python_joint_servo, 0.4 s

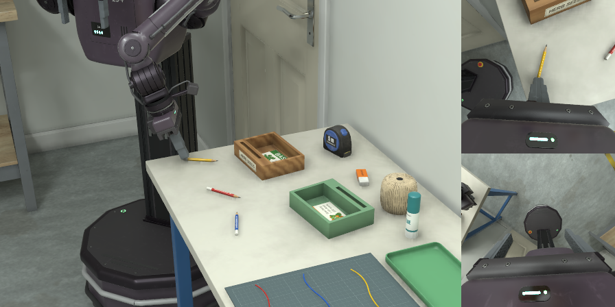R joints 164 9 -107 106 -57 68 -163, 304 43 292, 0 0 -100, 0 -100 0, 110. L joints -41 140 25 115 -71 18 79, 398 361 21, -14 31 -94, 91 41 0, 0. Torso joints 584. Camera 1832 1217 860, -80 -40 -45, -44 90 -4
right.servo_j([2.854, 0.152, -1.869, 1.848, -0.995, 1.185, -2.842])
right.gripper.move(0.110)
left.servo_j([-0.721, 2.437, 0.434, 2.011, -1.236, 0.308, 1.377])
left.gripper.move(0.000)
torso.move(0.584)

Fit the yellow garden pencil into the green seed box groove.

right.servo_j([2.855, 0.154, -1.870, 1.849, -0.995, 1.186, -2.843])
left.servo_j([-0.650, 2.443, 0.439, 2.065, -1.251, 0.312, 1.284])
left.gripper.move(0.028)
